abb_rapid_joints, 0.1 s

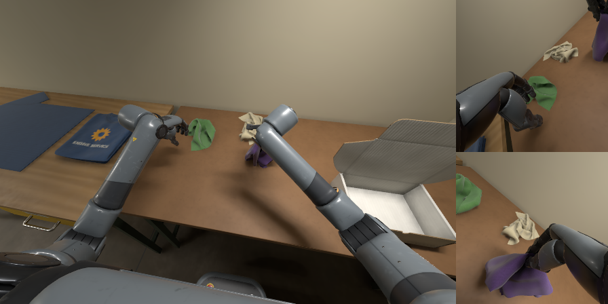R joints 36 21 -38 97 10 -82 48, 645 -64 141, 6 0 -100, 100 1 6, 0, tips 15 37 125, 24 53 126, 6 53 126, -13 48 121. L joints 10 32 -4 115 33 -74 6, 589 283 149, 13 -4 -99, -96 25 -13, 41, tips 17 -18 124, 26 -75 124, 6 -76 125, -15 -75 121. Torso joints 713. Base. Head 9 49. Camera 128 12 625, 65 10 -75, 15 -99 0
T_ROB_R: MoveAbsJ [36.3,21.4,-37.9,97.0,10.4,-81.5,48.1], vmax, fine, tool0;
T_ROB_R: g_MoveTo 0.0;
T_ROB_R: Set_thumb [15.5,36.9,124.9];
T_ROB_R: Set_index [24.0,53.0,125.7];
T_ROB_R: Set_middle [5.6,53.0,125.8];
T_ROB_R: Set_ring [-12.6,47.9,121.0];
T_ROB_L: MoveAbsJ [10.4,32.5,-3.9,115.4,33.2,-74.3,6.5], vmax, fine, tool0;
T_ROB_L: g_MoveTo 40.7;
T_ROB_L: Set_thumb [17.0,-18.2,123.7];
T_ROB_L: Set_index [26.1,-75.3,124.4];
T_ROB_L: Set_middle [5.6,-75.5,125.0];
T_ROB_L: Set_ring [-15.1,-75.4,120.6];
Set_torso [712.6];
Set_base [0.0,0.0,0.0];
Set_head [8.6,48.8];

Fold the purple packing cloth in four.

T_ROB_R: MoveAbsJ [32.1,22.0,-39.6,99.5,5.8,-78.7,50.6], vmax, fine, tool0;
T_ROB_R: g_MoveTo 0.3;
T_ROB_R: Set_thumb [21.4,72.2,109.2];
T_ROB_R: Set_index [22.0,32.8,116.6];
T_ROB_R: Set_middle [5.6,41.0,119.6];
T_ROB_R: Set_ring [-12.2,47.8,120.9];
T_ROB_L: MoveAbsJ [10.4,32.5,-3.9,115.5,33.2,-74.3,6.5], vmax, fine, tool0;
T_ROB_L: g_MoveTo 40.6;
T_ROB_L: Set_thumb [17.2,-18.3,123.7];
T_ROB_L: Set_index [26.3,-75.4,124.3];
T_ROB_L: Set_middle [5.6,-75.7,125.1];
T_ROB_L: Set_ring [-15.6,-75.5,120.5];
